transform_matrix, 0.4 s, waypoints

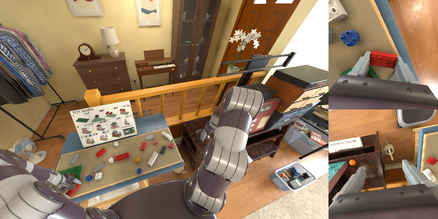R 323 -432 180, 0 0 -100, 0 100 0, 94. L 319 448 34, 0 -1 -100, -79 62 0, 62. Base. Camera 21 -24 818, 69 -21 -69, -29 -96 0
right matrix: -1.000 0.000 -0.002 0.323 0.000 1.000 0.000 -0.432 0.002 0.000 -1.000 0.180; gripper: 0.094
left matrix: -0.619 -0.785 -0.004 0.319 -0.785 0.619 -0.009 0.448 0.009 -0.002 -1.000 0.034; gripper: 0.062
base: 0.000 0.000 0.000

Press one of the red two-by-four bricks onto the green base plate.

right matrix: -1.000 0.000 -0.001 0.323 0.000 1.000 0.001 -0.432 0.001 0.001 -1.000 0.180
left matrix: -0.408 -0.913 -0.010 0.344 -0.913 0.408 -0.005 0.448 0.008 0.007 -1.000 0.084; gripper: 0.052
base: 0.000 0.000 -0.001
